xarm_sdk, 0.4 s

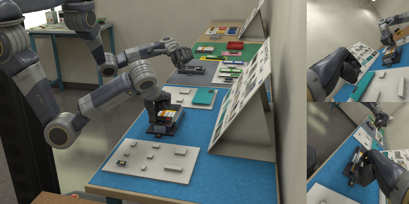R 453 -15 45, 5 7 -100, -4 100 7, 13, tips 18 27 107, 18 65 108, 6 45 65, -10 41 58, -21 40 53. L 476 305 119, 44 -63 -64, -36 53 -77, 0, tips 21 -44 80, 17 -48 124, 6 -43 74, -10 -40 66, -22 -39 60. Base. Camera 749 -922 528, -29 87 -40, 95 30 -4
right.set_servo_cartesian([452.6, -15.3, 44.7, 175.9, 3.0, -177.6])
right.set_gripper_position(116)
right.move_thumb(17.9, 26.7, 107.3)
right.move_index(17.6, 64.9, 108.2)
right.move_middle(6.4, 44.6, 64.7)
right.move_ring(-9.6, 41.2, 58.2)
right.move_little(-21.0, 39.5, 53.3)
left.set_servo_cartesian([476.5, 305.3, 118.7, -129.9, 0.2, -145.6])
left.set_gripper_position(0)
left.move_thumb(21.3, -43.7, 80.4)
left.move_index(17.2, -47.5, 124.4)
left.move_middle(6.3, -43.4, 74.2)
left.move_ring(-9.9, -39.8, 66.1)
left.move_little(-22.2, -38.9, 59.9)
base.move(0.0, 0.0, 0.0)

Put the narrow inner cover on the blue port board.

right.set_servo_cartesian([453.1, -15.8, 40.7, 175.9, 3.1, -177.8])
right.set_gripper_position(80)
right.move_thumb(17.5, 28.8, 105.9)
right.move_index(18.4, 60.2, 106.0)
right.move_middle(6.4, 44.7, 64.7)
right.move_ring(-9.8, 40.8, 58.6)
right.move_little(-20.5, 39.4, 53.4)
left.set_servo_cartesian([476.6, 305.2, 118.7, -129.8, 0.2, -145.6])
left.move_thumb(21.3, -43.7, 80.0)
left.move_index(16.8, -47.6, 124.4)
left.move_middle(6.2, -43.1, 74.3)
left.move_ring(-9.9, -39.5, 66.6)
left.move_little(-22.3, -38.6, 59.7)
